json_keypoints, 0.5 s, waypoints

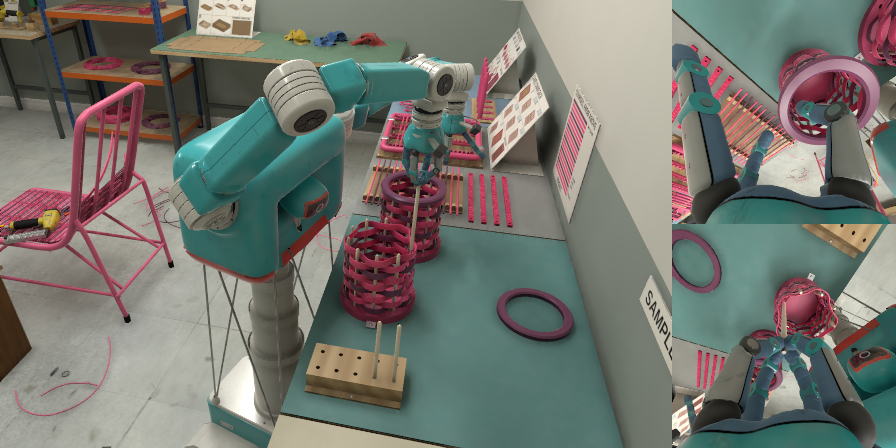R 386 23 369, -1 1 -100, -100 10 1, 1, tips 0 -8 122, 8 0 123, 0 7 123, -7 0 123. L 352 348 281, 1 -1 -100, 28 -96 1, 39, tips 0 26 123, 95 0 110, 0 -26 123, -95 0 109. Base. Camera 679 -919 880, -39 74 -54, 88 47 2
{"right": {"points": [386.4, 21.8, 488.8, 396.4, 21.9, 368.7, 375.1, 24.0, 368.9], "thumb": [0.0, -7.7, 122.3], "index": [7.7, 0.0, 122.7], "middle": [0.0, 7.0, 122.6], "ring": [-7.0, 0.0, 122.8]}, "left": {"points": [351.0, 348.1, 401.4, 360.1, 319.1, 281.6, 343.7, 376.0, 281.2], "thumb": [0.0, 26.2, 123.3], "index": [94.9, 0.0, 109.8], "middle": [0.0, -26.5, 123.4], "ring": [-95.2, 0.0, 109.5]}, "base": [0.0, 0.0, 0.000]}

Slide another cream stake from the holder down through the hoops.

{"right": {"points": [386.8, 21.4, 375.6, 396.7, 22.4, 255.6, 376.8, 24.3, 255.6], "thumb": [0.0, 12.3, 108.1], "index": [-21.6, 0.0, 98.8], "middle": [0.0, -20.7, 99.9], "ring": [21.7, 0.0, 99.1]}, "left": {"points": [351.2, 348.3, 401.3, 360.4, 319.0, 281.5, 343.7, 376.4, 281.1], "thumb": [0.0, 26.9, 123.7], "index": [96.6, 0.0, 108.2], "middle": [0.0, -26.4, 123.5], "ring": [-97.3, 0.0, 107.4]}}
